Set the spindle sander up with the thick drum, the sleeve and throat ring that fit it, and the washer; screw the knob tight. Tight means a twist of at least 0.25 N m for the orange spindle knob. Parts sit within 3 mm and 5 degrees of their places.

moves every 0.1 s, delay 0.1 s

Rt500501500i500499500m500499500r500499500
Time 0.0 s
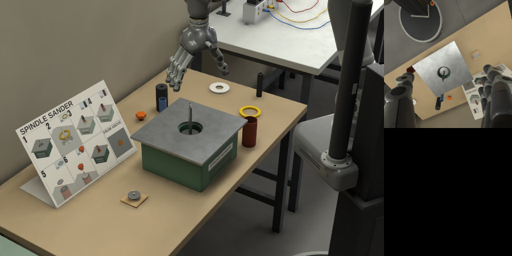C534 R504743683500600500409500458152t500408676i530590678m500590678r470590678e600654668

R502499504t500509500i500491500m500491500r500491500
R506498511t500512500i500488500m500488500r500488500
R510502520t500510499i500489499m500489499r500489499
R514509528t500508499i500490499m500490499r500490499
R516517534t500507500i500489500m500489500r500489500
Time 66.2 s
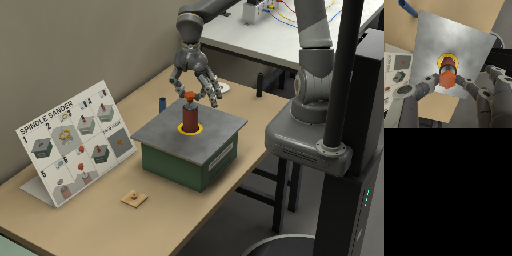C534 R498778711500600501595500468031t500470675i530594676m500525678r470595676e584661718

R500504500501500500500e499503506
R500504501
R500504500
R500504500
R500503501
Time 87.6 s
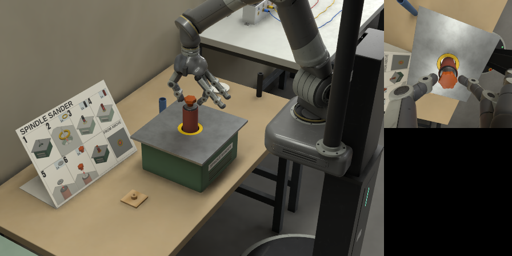C534 R497781711500600501600500490047t500464675i530625657m500534678r470623659e564656663

R500500500500449500500
R500500500500450501500
R500499500500451500500
R501499500500451500500
R500500500500451500500
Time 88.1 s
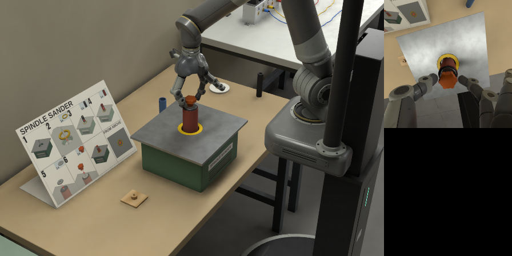C534 R497781711499600501563500578047t500464675i530625657m500534678r470623659e568654670

R500500500500451500500
R500500500500451500500
R500500500499452500500
R500500500500453500500
R500500501500453500500
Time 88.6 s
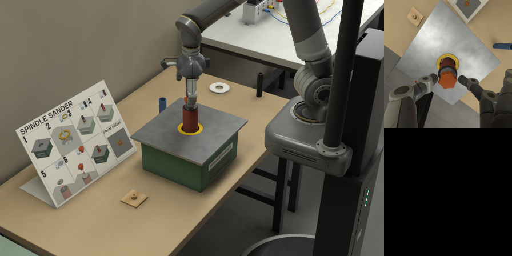C534 R497781711499600499473500596047t500464675i530625657m500534678r470623659e569653674

R501499500500453500500
R500500500500453500500
R500500501500452500500
R500500501500451500500
R500500500500451500500
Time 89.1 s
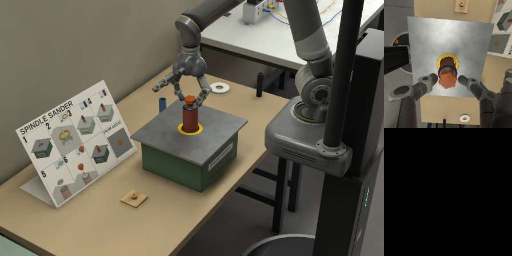C534 R497781711500600499410500544047t500464675i530625657m500534678r470623659e569653676

R500500500501451500500
R500500500501450500500
R500500500500450500500e499501500
R500500501500451500500
R500500500500451499500
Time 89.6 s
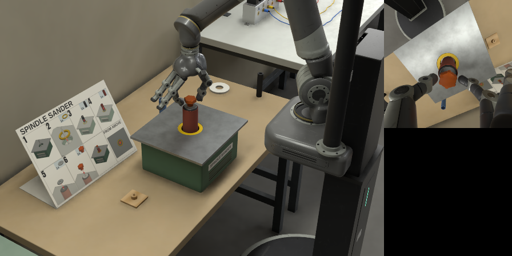C534 R497781711501600499413500450047t500464675i530625657m500534678r470623659e569653678

R500499500500451499500
R500500500500450500500
R501500500500450500500
R501500500500451500500
R500500500500451500500
